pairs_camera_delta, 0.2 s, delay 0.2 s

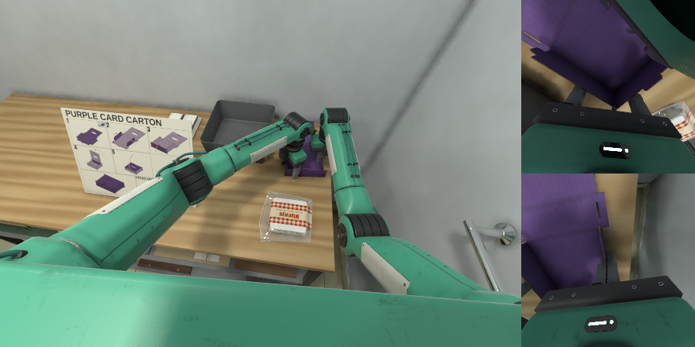R 237 -55 882, 0 58 81, 100 3 -1, 1. L 111 -18 856, 0 62 78, 47 69 -55, 72. Base. Camera 697, 0 -59 -81

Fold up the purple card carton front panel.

R: position x=+0 y=+1 z=+0 rotation rx=+0.0 ry=-0.3 rz=-0.4 grip=-1 | L: position x=-10 y=-5 z=-33 rotation rx=+0.4 ry=-0.5 rz=-0.6 grip=-2 | base forward=+0 left=+0 turn_left=+0.0
